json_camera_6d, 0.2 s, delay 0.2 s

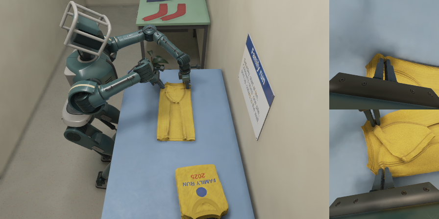R -12 -151 1678, 53 60 60, -2 72 -70, 6. L 148 -148 1672, 17 69 70, -1 72 -70, 6. Base. Camera 1906, -3 -69 -72
{"right": {"position": [-0.012, -0.151, 1.678], "rotation": [0.846, -0.362, -0.391, -0.015, 0.717, -0.697], "gripper": 0.006}, "left": {"position": [0.148, -0.148, 1.672], "rotation": [0.985, -0.113, -0.132, -0.011, 0.716, -0.698], "gripper": 0.006}, "base": [0.000, 0.000, 0.000]}

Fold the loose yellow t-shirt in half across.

{"right": {"position": [-0.011, -0.147, 1.680], "rotation": [0.850, -0.360, -0.385, -0.014, 0.715, -0.699], "gripper": 0.000}, "left": {"position": [0.148, -0.145, 1.676], "rotation": [0.985, -0.109, -0.131, -0.013, 0.716, -0.698], "gripper": 0.007}, "base": [0.000, 0.000, 0.000]}
